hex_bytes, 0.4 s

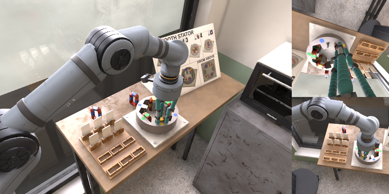R 99 635 574, -1 100 -1, 20 0 -98, 25. Base. Camera 727, 4 67 74, 100 -6 0

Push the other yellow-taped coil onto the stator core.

800800800800800800B73800800800
